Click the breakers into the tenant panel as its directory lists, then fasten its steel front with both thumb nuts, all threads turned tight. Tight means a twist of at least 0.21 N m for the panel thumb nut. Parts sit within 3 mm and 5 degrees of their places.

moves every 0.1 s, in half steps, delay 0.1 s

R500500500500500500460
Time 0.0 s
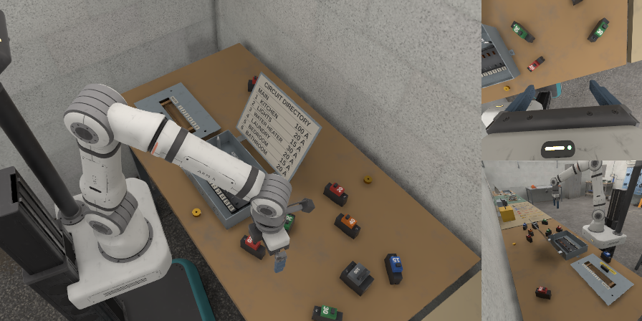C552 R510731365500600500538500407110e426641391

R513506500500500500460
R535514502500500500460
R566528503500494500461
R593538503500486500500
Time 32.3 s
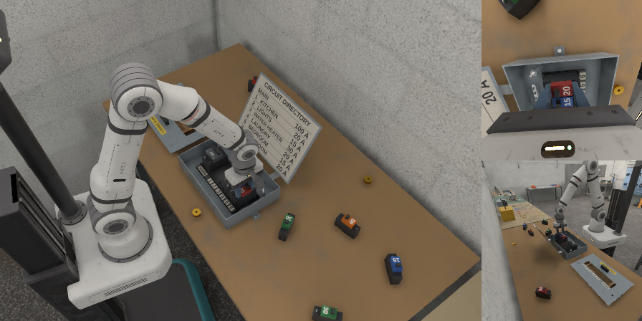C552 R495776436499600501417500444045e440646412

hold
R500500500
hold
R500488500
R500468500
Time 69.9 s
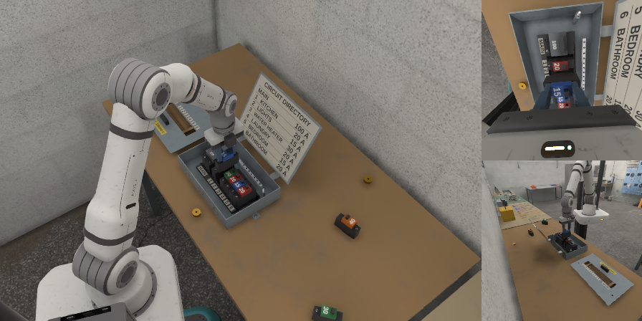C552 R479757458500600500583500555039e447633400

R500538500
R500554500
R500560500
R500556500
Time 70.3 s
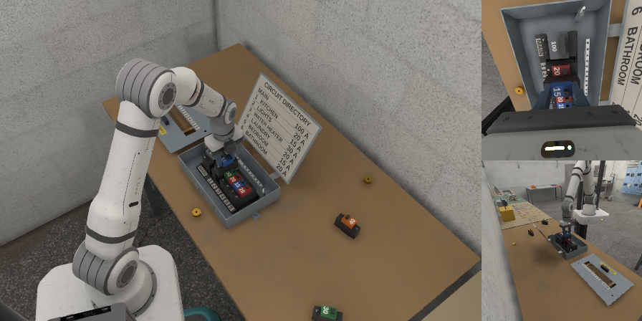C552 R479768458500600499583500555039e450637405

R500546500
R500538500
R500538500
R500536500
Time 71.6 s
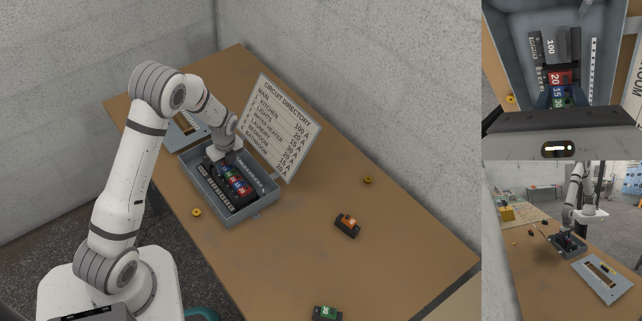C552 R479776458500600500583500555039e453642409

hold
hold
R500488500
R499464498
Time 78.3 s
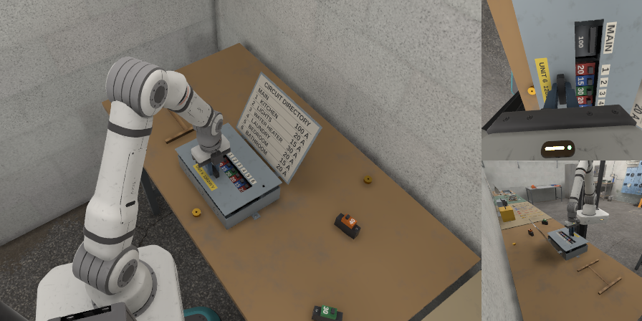C552 R469769450499600499583501555014e446634402

R501518498503500497500
R500516500
R500514500
R502512501
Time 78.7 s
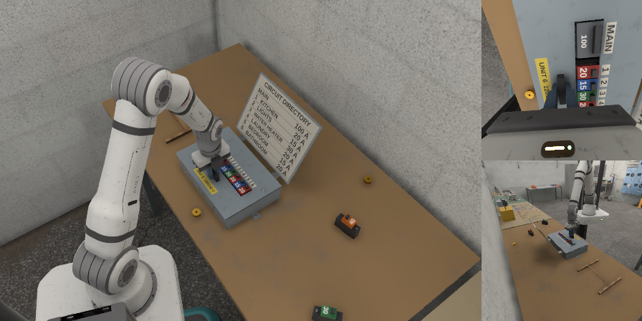C552 R469774450500600500583500555014e447636405

hold
R500498500
hold
hold
R500500500500500500514
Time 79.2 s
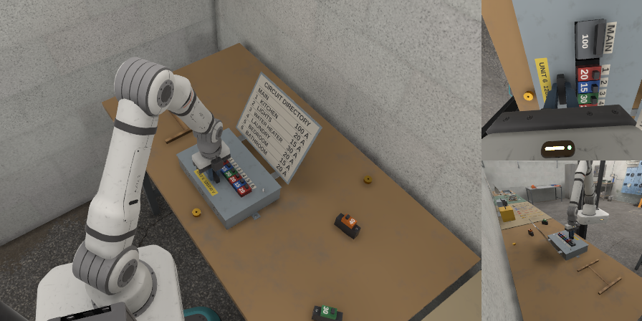C552 R469775450500600500583500555014e448637406

hold
R501498498
hold
hold
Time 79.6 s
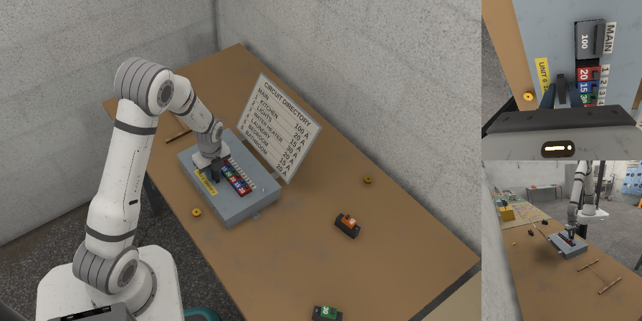C552 R469775450500600500583500555028e448637406

R500500500
R500496500
R500476500
R499454498500496500522
R496434493500472500500
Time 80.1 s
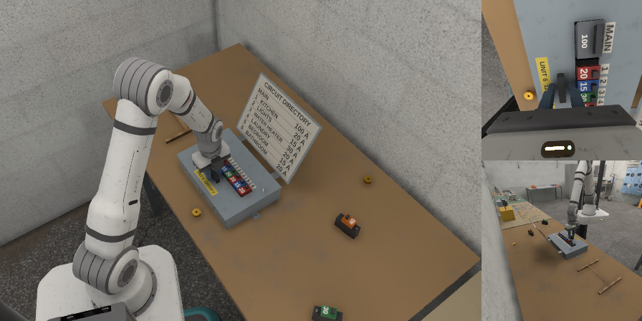C552 R469772450500600500583500555028e446634403

R490428484500446500500
R480444469500430500500
R469472451500422500500
R462504438499412502500
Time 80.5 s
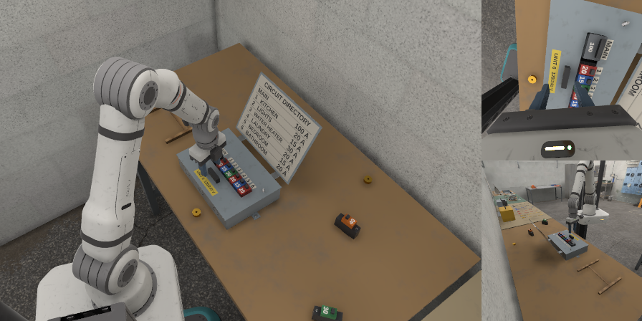C552 R466759445500600500555500584050e440626392

R459526433500402500500
R461544434500398500500
R464556439500400500500
R473562452500410500500
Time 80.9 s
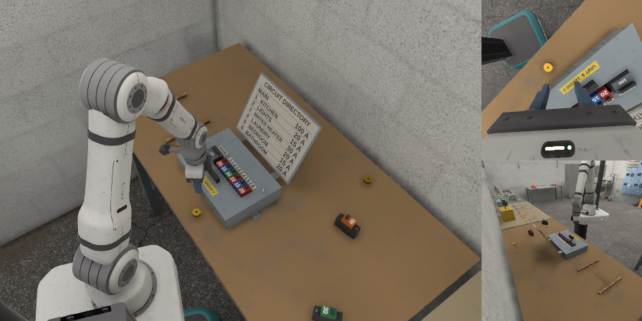C552 R458766431500600500488500599050e439626391

R483562466500424500500
R491554481500452500500
R497542491500480500500
R499522496
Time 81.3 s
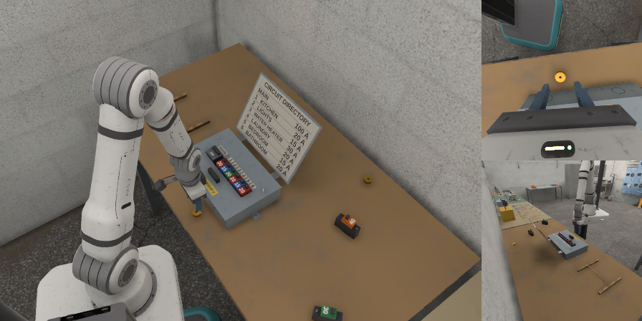C552 R455778425499600500445499584050e443631399

hold
R498500499
hold
R500500500
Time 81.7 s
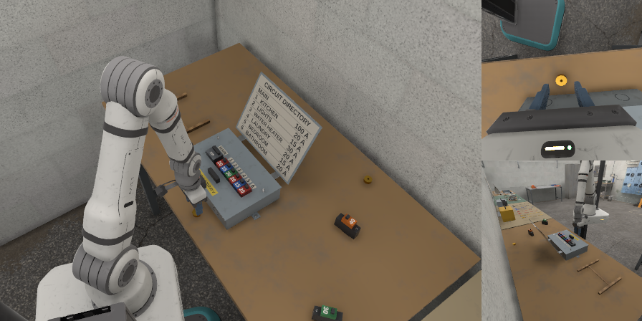C552 R454780425499600500445499583050e444632400

hold
hold
hold
R502516501498500499500
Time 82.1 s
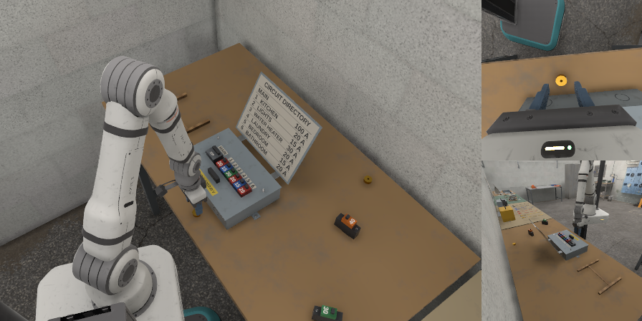C552 R454780425499600500445500583050e444632400

R504536499
R504548501
R502548501500500500471
R500534500
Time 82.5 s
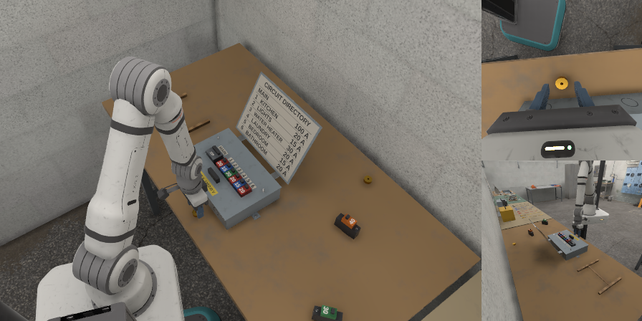C552 R455787425500600499445500583050e448638408

R500518500
R500506500
R500502500
hold
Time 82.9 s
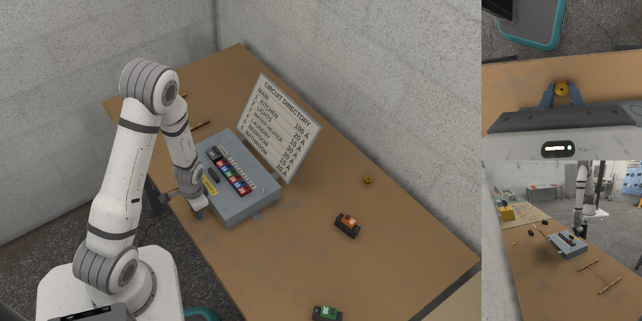C552 R455791425500600499445500583027e449640410

hold
R500470500
R501438504500498500490
R503404518500492500500
R507388538500486500500
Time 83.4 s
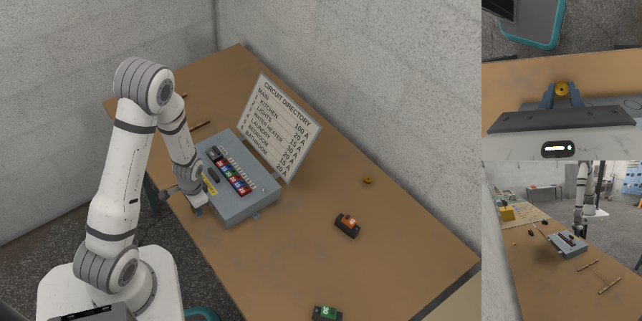C552 R455783425500600499444500583027e444632401

R513392567500484500500
R518410591499482502500
R525432610499480502500
R530448622500480500500
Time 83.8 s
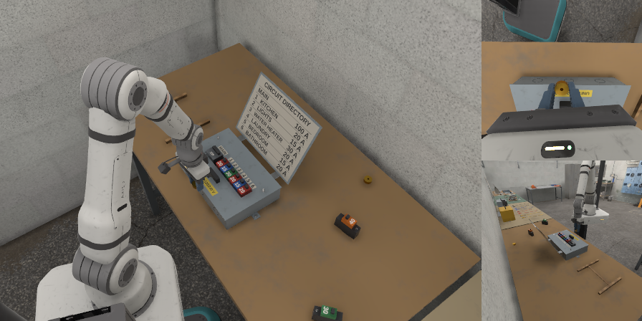C552 R458761441499600499434500575027e438626393

R531462624502482501500
R533472627502482501500
R534484629502482501500
R532494629501482498500
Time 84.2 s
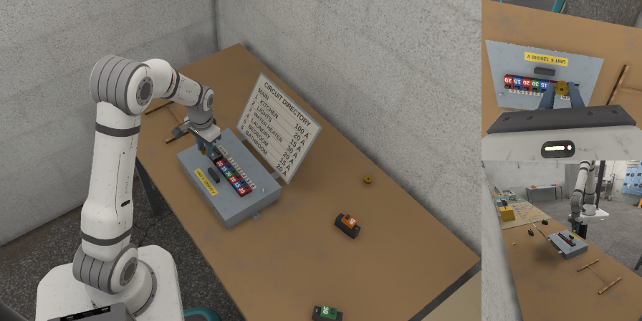C552 R465754467499600499424500565027e441634405

R530508616501484498500
R525522597502488499500
R516532563502494501500
R509536532502498501500
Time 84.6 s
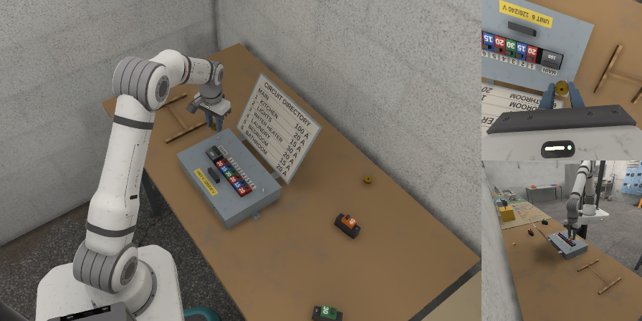C552 R471757490499600499418500557027e445647418

R503524509
hold
hold
R500500500
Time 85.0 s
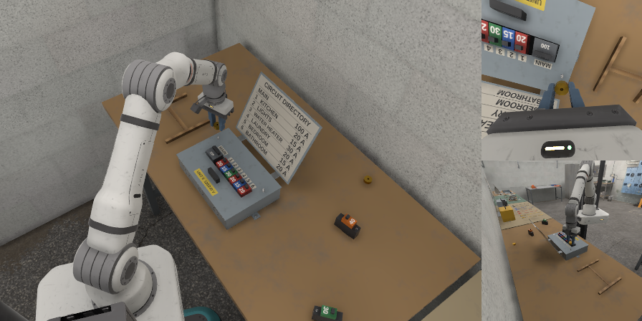C552 R471761492499600500417499556027e446649420

hold
hold
hold
R498516499
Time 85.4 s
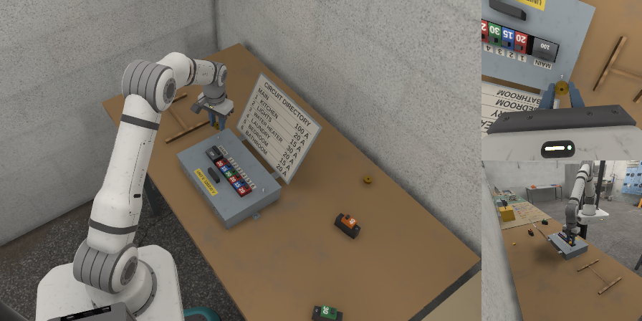C552 R471761492499600500417499557027e446649420

R496534499
R496544499
R498540499
R501530498
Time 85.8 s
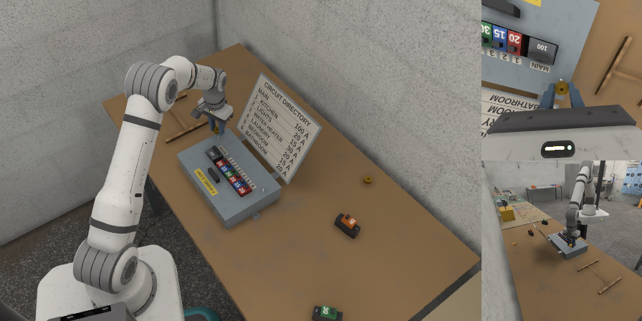C552 R471769492499600500417499557027e446653423

R501522498
R500516500
R500512500
hold
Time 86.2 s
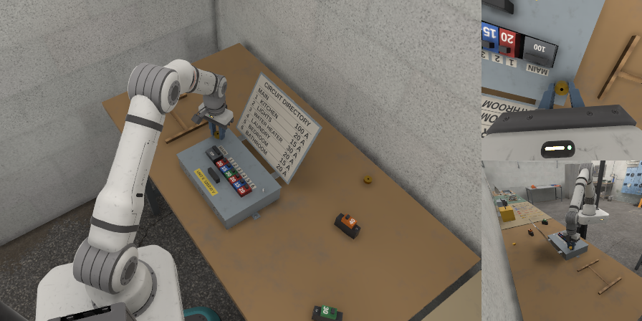C552 R471773492499600500418500557027e447655424

hold
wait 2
R500504500
R500508500500508500500
R500506500500548500500
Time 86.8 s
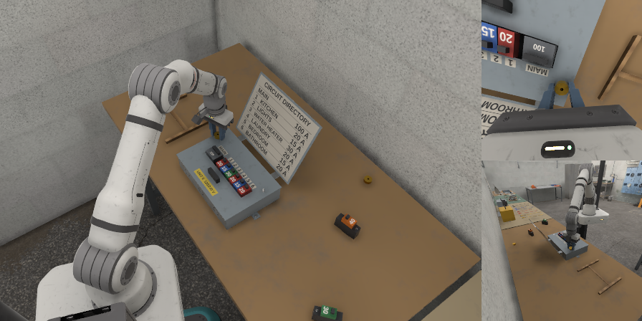C552 R471773492499600500418499557027e447655425

R500504500500594500500
R500504500500620500500
R500504500500624500500
R500504500500624500500
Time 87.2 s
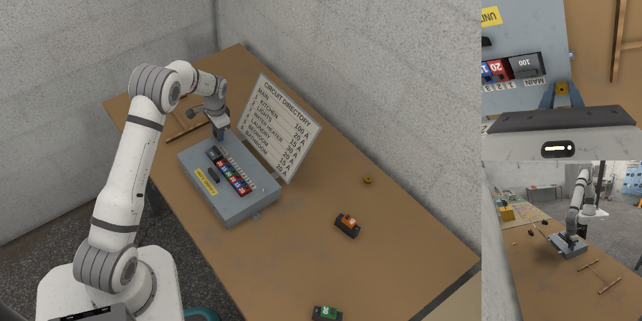C552 R471774492499600500471500596027e447655424

R500504500500624500500
R500504500500626500500
R498504499500626500500
R498504499499624502500
